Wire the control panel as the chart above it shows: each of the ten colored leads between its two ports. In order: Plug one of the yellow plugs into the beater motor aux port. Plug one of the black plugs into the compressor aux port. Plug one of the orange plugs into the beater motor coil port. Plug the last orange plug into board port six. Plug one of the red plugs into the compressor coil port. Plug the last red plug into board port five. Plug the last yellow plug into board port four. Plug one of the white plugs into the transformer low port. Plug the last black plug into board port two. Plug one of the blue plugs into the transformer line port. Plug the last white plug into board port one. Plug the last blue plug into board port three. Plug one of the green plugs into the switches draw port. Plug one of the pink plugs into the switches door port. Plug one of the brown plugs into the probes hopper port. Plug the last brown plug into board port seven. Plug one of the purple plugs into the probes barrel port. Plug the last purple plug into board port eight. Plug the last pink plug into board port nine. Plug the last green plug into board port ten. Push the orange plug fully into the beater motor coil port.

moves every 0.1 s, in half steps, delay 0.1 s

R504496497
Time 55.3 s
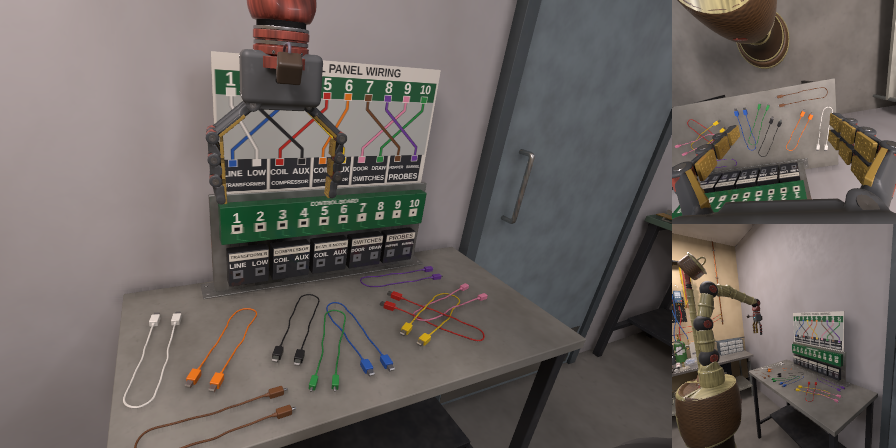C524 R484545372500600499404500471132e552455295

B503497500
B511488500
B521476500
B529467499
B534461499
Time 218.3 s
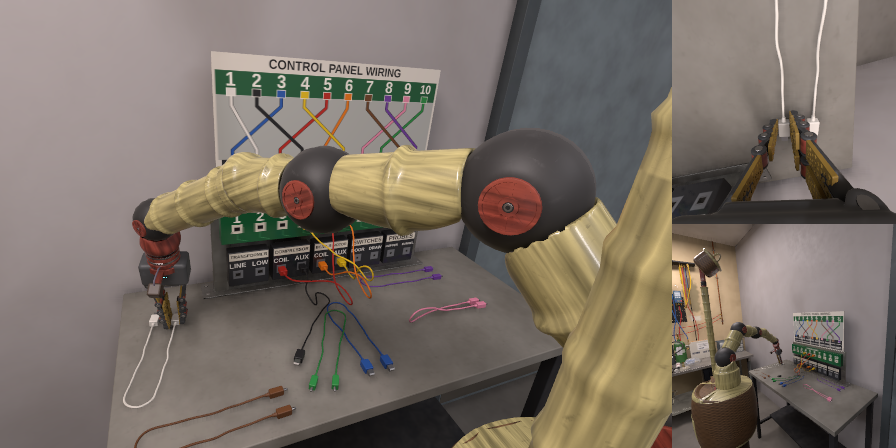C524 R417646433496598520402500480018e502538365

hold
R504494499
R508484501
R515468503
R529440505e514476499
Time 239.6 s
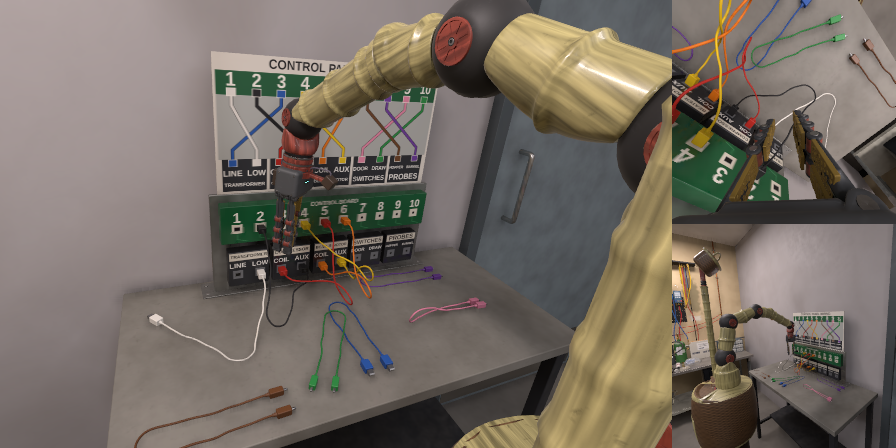C524 R482600446491600498476496403029e544493366

R546526463496434503500
R548530463496434503500
R548526465496434503500
R548528461496434503500
R548526463496434503500
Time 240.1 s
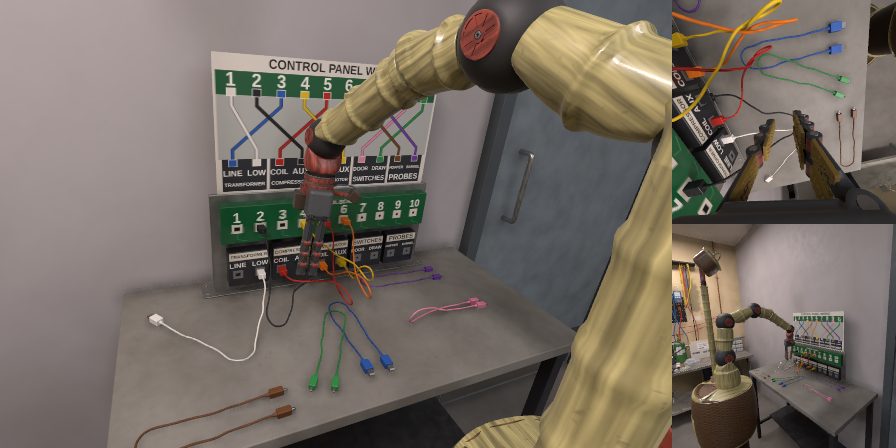C524 R492608437491599491529494404029e548491363

R550530462494434501500
R548526465494434501500
R548528463494434499500
R548528463496436499500
R548528463496436499500
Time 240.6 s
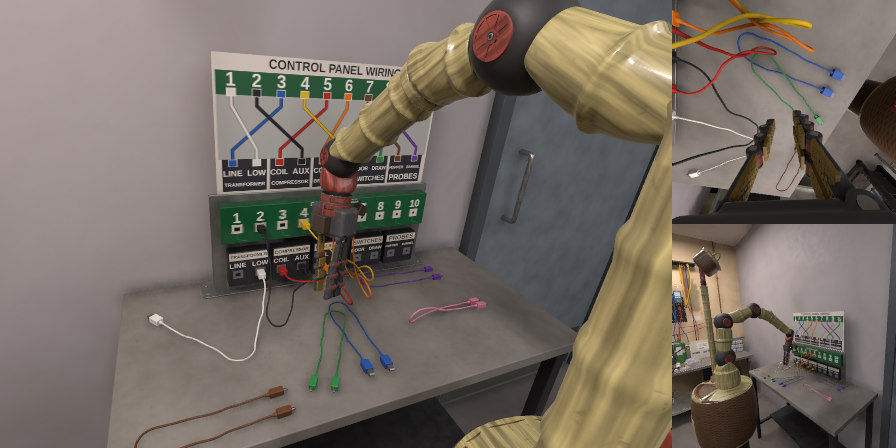C524 R504616428497598483577491437029e551492362

R546528463496434499500
R546530463495434497500
R546530465495434497500
R546532465495436497500
R546532465495436497500
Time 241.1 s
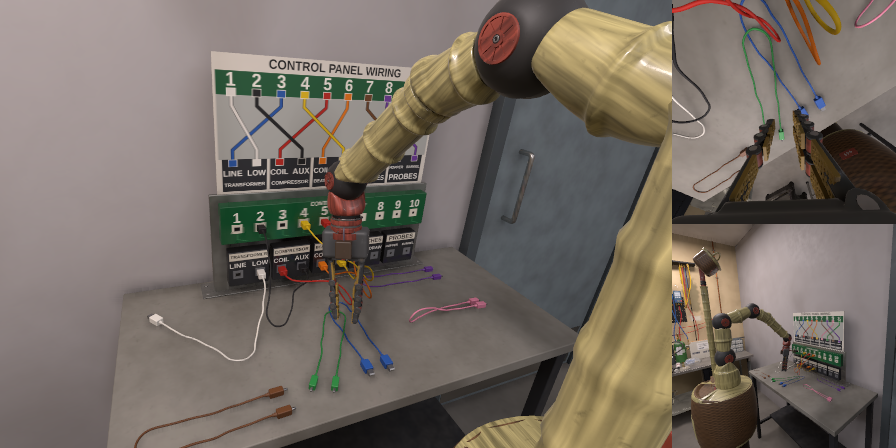C524 R517625418511598481599488497029e552492360

R545534467497438496500
R539536469497448496500
R532534476497464496500
R522528486500480498500
R513524492
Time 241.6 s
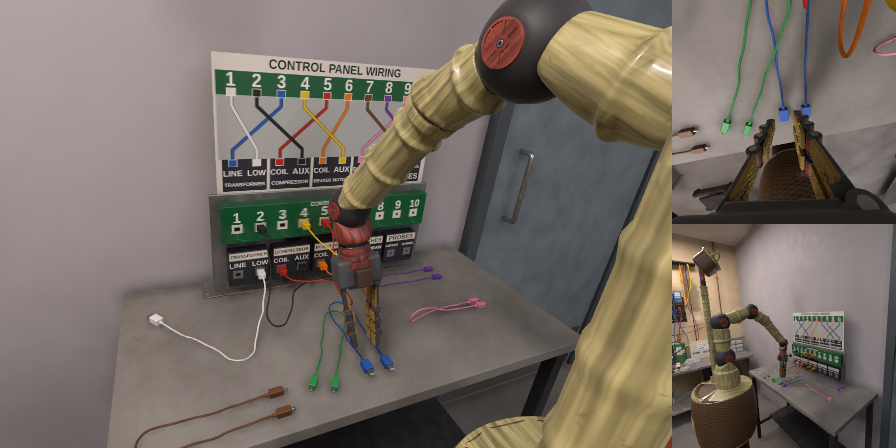C524 R526635412520597485592487536029e551494358

R505512495
R502504498500500500500
hold
hold
hold
R502500500e498514502
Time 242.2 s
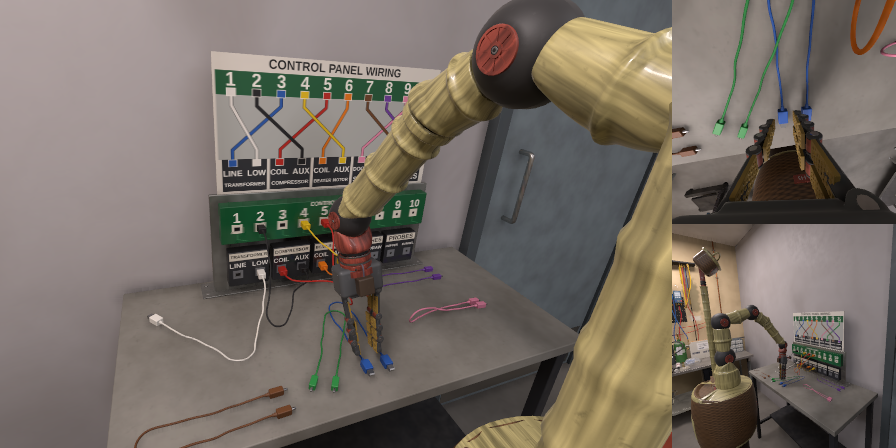C524 R526637411520597485592486537029e551495359

R502508500
R502522500
R500526502500498500500
R502522500
hold
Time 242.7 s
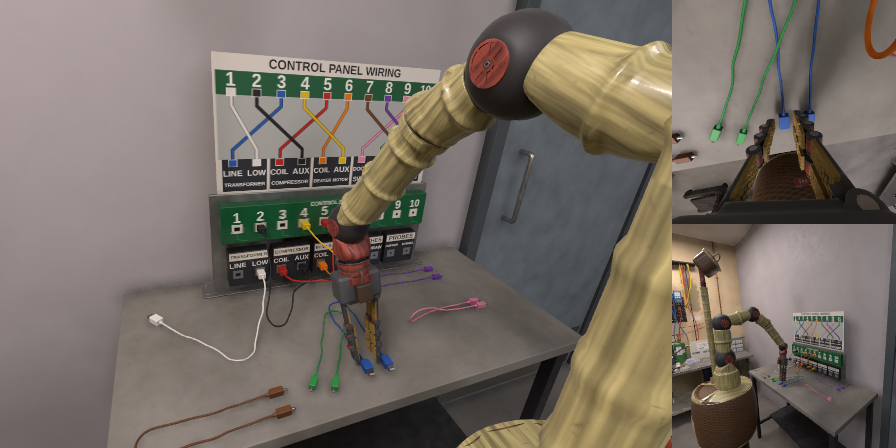C524 R526642412521597485592486538029e550498360

R504496499502500500500
hold
hold
R502498500
R502502500
